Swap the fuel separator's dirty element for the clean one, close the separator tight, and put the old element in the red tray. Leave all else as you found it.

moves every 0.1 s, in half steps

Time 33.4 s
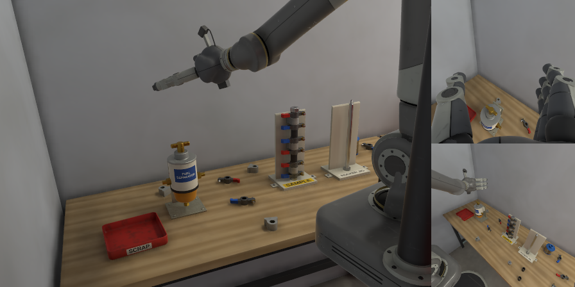C521 R473546512427529562562489578152t500408676i530590678m500590678r470590678e588477412

hold
R507498504498502499500
R519496508497504495500
R538492517492508488500
R557488528489512480500
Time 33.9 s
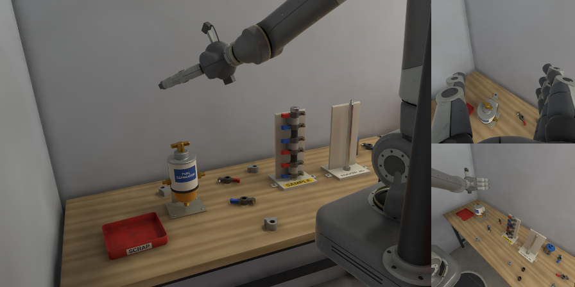C521 R479545515432536564564488576152t500408676i530590678m500590678r470590678e590477410

R572486536486514477500
R579486537484516476500
R581486538484518473500
R580486539484518473500
R578486541484518473500
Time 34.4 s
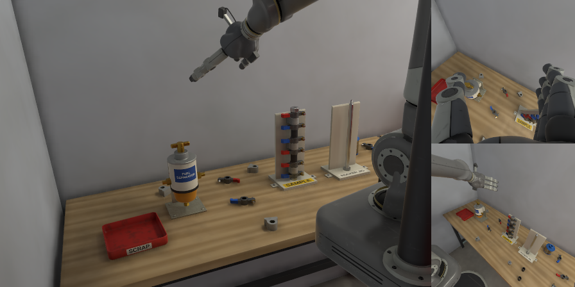C521 R501542525453560565572483567152t500408676i530590678m500590678r470590678e594477405

R580486542482518472500
R581488541482518472500
R578488541484516473500
R578488541484516473500
R578488541484518473500
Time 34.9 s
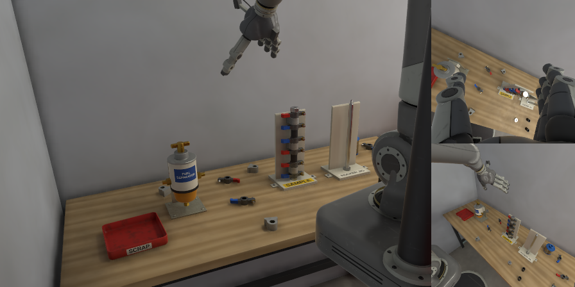C521 R525538535481579559577474559152t500408676i530590678m500590678r470590678e591477410

R578488541484518473500
R578488544484518473500
R577490542484518473500
R574492540485516474500
R558494531489512480500
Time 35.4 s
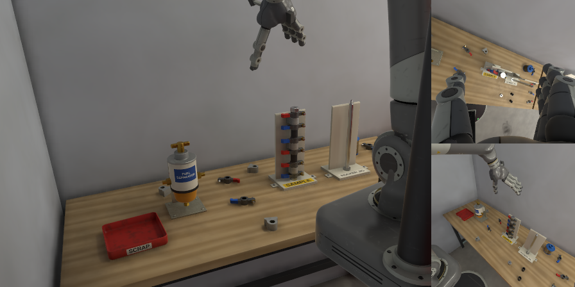C521 R546535546509588547578464551152t500408676i530590678m500590678r470590678e586478424

R536496520492508485500
R516498512497504492500
R508498507498502496500
hold
hold
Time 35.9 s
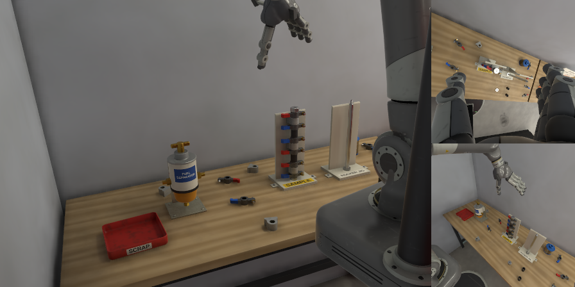C521 R550535548515588544578462550152t500408676i530590678m500590678r470590678e584479429

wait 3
Ri500501500r500501500
Ri500507497r500507497
Ri500517491r500517491
Ri500524487r500524487
Ri500522487r500522487
Ri500517488r500517488
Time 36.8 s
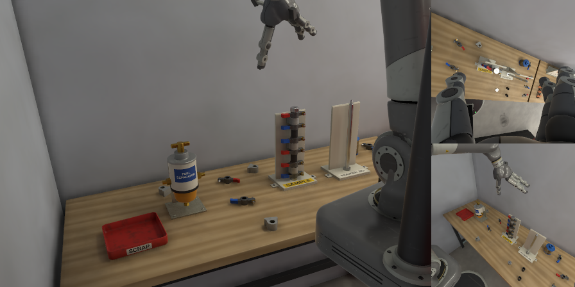C521 R550535548515588544578462550152t500407676i530616664m500590678r470616664e584479429

Ri500508493r500508493
Ri500506495r500506495
Ri500504496r500504496
R498502499t500505500m500495500
R488506495t500512500m500488500
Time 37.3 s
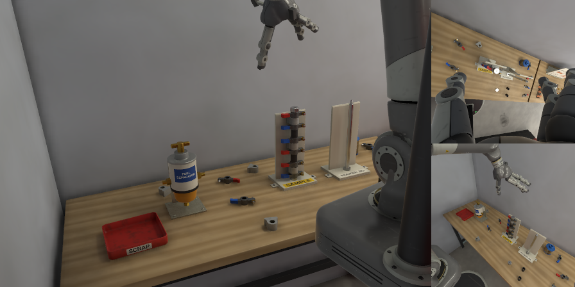C521 R550535547515588544578462550152t500410676i530624657m500587679r470624657e584479429

R475512489499498502500m500489500
R456520481498494506500t500510499m500490499
R441528473496492507500t500508499m500489499
R437530469495492509500t500507500m500489500
R434532470495492509500t500507500m500488500
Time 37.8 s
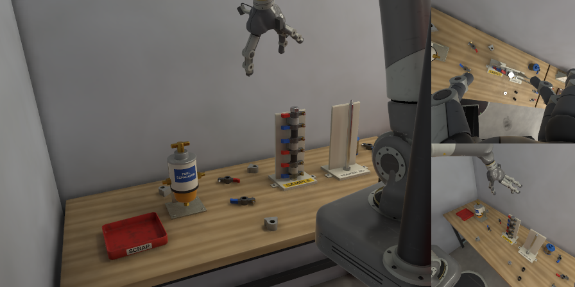C521 R535542541508590542577468556121t500425676i530624657m500568678r470625657e583479428

R433532471495492509500t500507500m500487500
R433532471495492509500t500507500m500488500
R432532468495492509500t500508500m500488500
R434532470495492509500t500508499m500488500
R433532471495492509500t500509500m500488500
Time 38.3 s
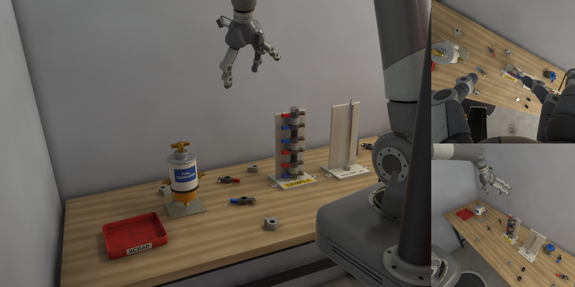C521 R516551533497592538574476563092t500435676i530624657m500550678r470625657e580479430

R433532471495492509500t500509500m500488500
R434530470495492509500t500510500m500495500
R434532470495490509500t500510500m500495500
R434532472497492510500t500510500m500496500
R434532472497492510500t500511500
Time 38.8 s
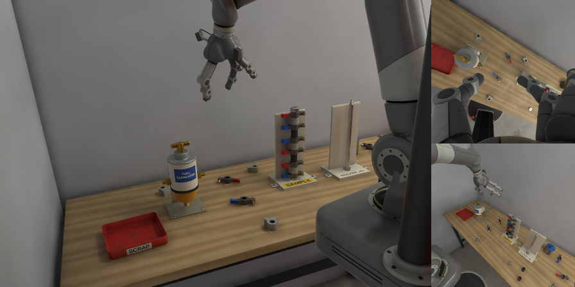C521 R497560525487593533571485569069t500448676i530624657m500540678r470625657e576480433

R432532468495492509500t500512500
R432532468495492509500t500503499i500500501m500494499r500500501
R433530471495492509500t500510498i500495504m500481496r500495504
R434532470495492509500t500502500i500499500m500498500r500499500
R435532471497492510500t500512499i500498502m500490498r500498502
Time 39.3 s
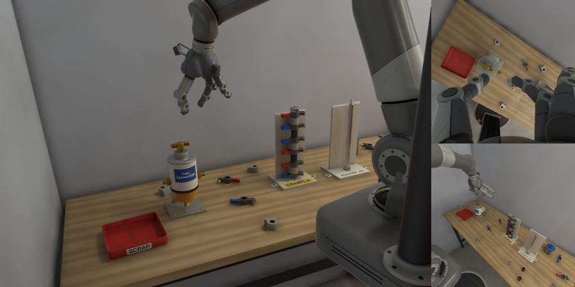C521 R478569516478593528566494575048t500459675i530619662m500530677r470619662e570483438

R437534472497492510500t500501501m500511502
R446540477496492507500
R458544482498494506500i500504496r500504496
R478536489
R494524495i500503497r500503497
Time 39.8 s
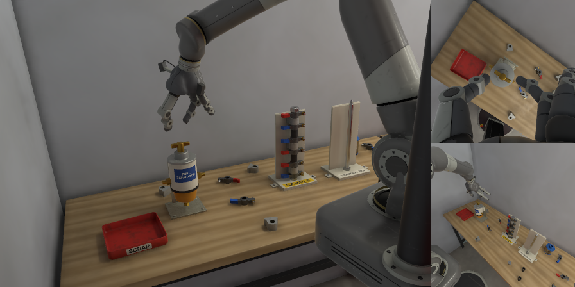C521 R466579511472593525563498578055t500460676i530621661m500538678r470621660e564486442

R500514500499500502500i500505496r500505496
hold
Ri500503497r500503497
hold
hold
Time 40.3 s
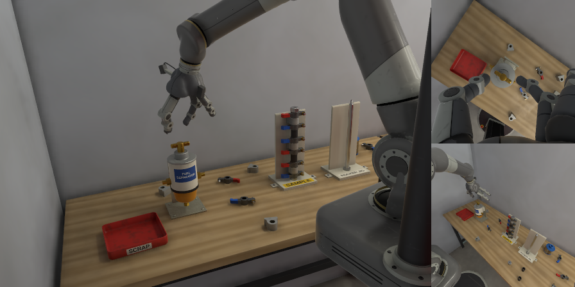C521 R466581511471593524563499578055t500460676i530625657m500538678r470625657e564486442

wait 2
R502500501
R502504510
R503508524
R505512546
R505516562
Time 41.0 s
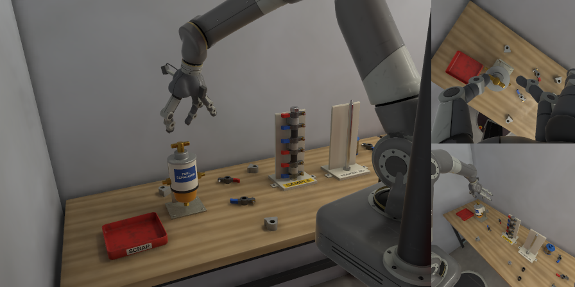C521 R467583519472593524563499578055t500460676i530625657m500538678r470625657e563487446

R506524558
R505530546
R502540525
R501550508
R502546501
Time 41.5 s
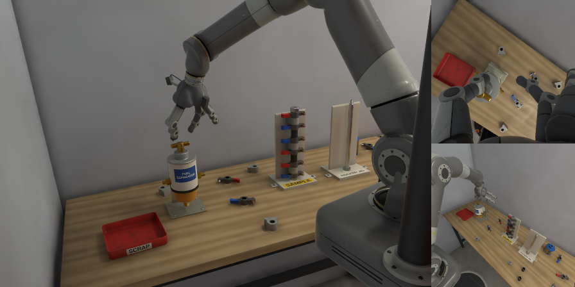C521 R468594527472593524563499578055t500460676i530625657m500538678r470625657e560492454

R498530496
R488512474
R481504452
R493500441
R514498444
